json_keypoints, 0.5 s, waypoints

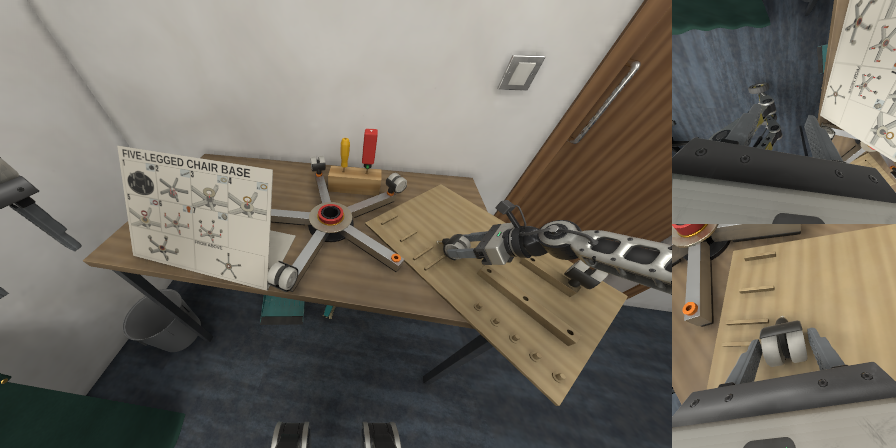R 505 -337 47, 50 49 -71, 70 -72 0, 64. L 271 362 307, -1 -1 -100, 91 -40 0, 62. Base. Head 0 46. Camera 121 0 530, 69 0 -72, 0 -100 0
{"right": {"points": [444.9, -396.2, 132.7, 475.7, -307.3, 47.1, 534.4, -367.7, 46.9]}, "left": {"points": [272.6, 363.5, 426.8, 309.1, 345.7, 306.6, 233.9, 378.9, 307.0]}, "base": [0.0, 0.0, 0.000], "head": [0.001, 0.803]}

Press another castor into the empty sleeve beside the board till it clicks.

{"right": {"points": [448.7, -392.1, 125.1, 479.7, -303.3, 39.4, 538.3, -363.9, 39.4]}, "left": {"points": [272.5, 363.6, 426.8, 309.0, 345.8, 306.6, 233.8, 379.0, 307.0]}, "base": [0.2, 0.0, 0.000]}
